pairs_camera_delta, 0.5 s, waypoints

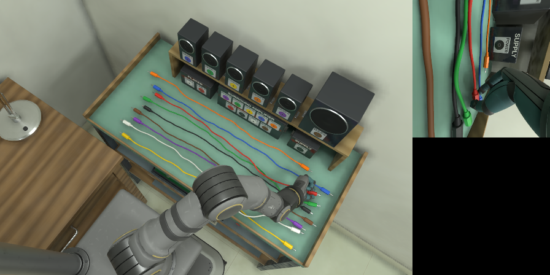R 334 171 1068, 68 42 60, 28 -91 32, 3, tips 12 26 104, 14 47 105, 5 37 57. Base. Camera 1062, 0 -38 -92

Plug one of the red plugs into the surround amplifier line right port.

position x=-7 y=-6 z=-12 rotation rx=+0.0 ry=-1.4 rz=-2.8 grip=-3 thumb thumb_x=+1 thumb_y=+5 thumb_z=-1 index index_x=+1 index_y=-6 index_z=-2 middle middle_x=+0 middle_y=+0 middle_z=-2 | base forward=+0 left=+0 turn_left=+0.0
